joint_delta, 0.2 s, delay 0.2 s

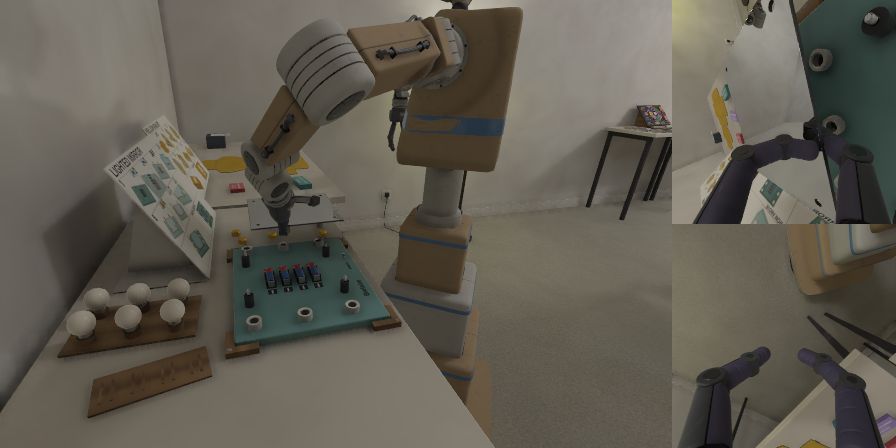R joints 130 71 -133 141 -77 3 84, 237 -385 171, 0 0 -100, 31 95 0, 29, tips 0 -23 146, 0 23 147. L joints 67 81 -106 112 -17 17 48, 328 283 102, 29 -71 -64, -23 59 -77, 0, tips 0 20 141, 0 21 111. Torso joints 549. Base. Camera -105 970 425, 37 -84 -39, -91 -41 1

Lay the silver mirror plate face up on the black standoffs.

R499499500499500500500499t500500500i500500500 L472605496446481639408500t500488495i500503501
